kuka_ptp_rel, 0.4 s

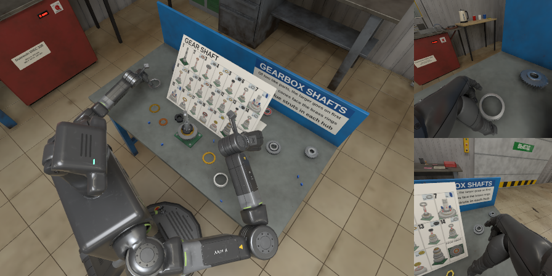R joints 72 26 -67 105 36 -85 104, 548 -23 1055, 21 45 -87, 90 -43 0, 69, tips 15 -10 124, 15 104 124, 6 44 74, -10 40 66, -21 39 59. L joints 1 49 17 75 20 -52 81, 428 697 839, 50 -5 -86, -9 -100 0, 61, tips 14 5 125, 15 -98 126, 6 -44 74, -10 -40 66, -21 -39 59. Torso joints 337. Base. Camera 124 -353 1924, 28 42 -86, 82 -57 -1

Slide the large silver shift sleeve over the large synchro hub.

R: GRIP(68.9)
L: PTP_REL {A1 5.39, A2 -1.12, A3 -3.44, A4 -6.82, A5 -1.18, A6 3.45, A7 -1.43}
